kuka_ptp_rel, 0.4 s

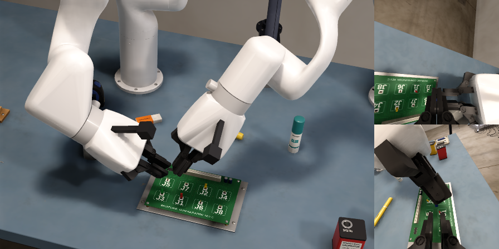R joints 1 14 -13 131 62 70 -126, 476 -237 110, -1 81 -58, 95 -17 -26, 12. L joints 42 28 9 110 15 8 39, 491 -183 140, 29 -49 -82, -2 -86 51, 1. Camera 1351 -144 996, -75 -3 -66, -8 100 4

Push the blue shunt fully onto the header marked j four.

R: PTP_REL {A1 -0.46, A2 0.29, A3 -0.33, A4 -0.06, A5 -0.37, A6 0.37, A7 -0.51}
L: PTP_REL {A1 -0.20, A2 -0.18, A3 0.12, A4 0.13, A5 0.07, A6 0.07, A7 -0.15}
L: GRIP(0.0)
